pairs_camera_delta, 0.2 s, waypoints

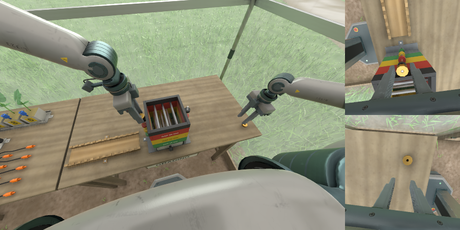R 414 22 679, -12 58 80, 17 81 -56, 40. L -143 5 500, 13 53 84, -25 -80 55, 40. Base. Camera 657, 0 -57 -82

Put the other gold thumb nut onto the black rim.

R: position x=+3 y=-5 z=+2 rotation rx=+0.0 ry=-0.1 rz=+0.1 | L: position x=+3 y=-4 z=+2 rotation rx=+0.1 ry=+0.0 rz=+0.0 | base forward=-4 left=+3 turn_left=+0.0
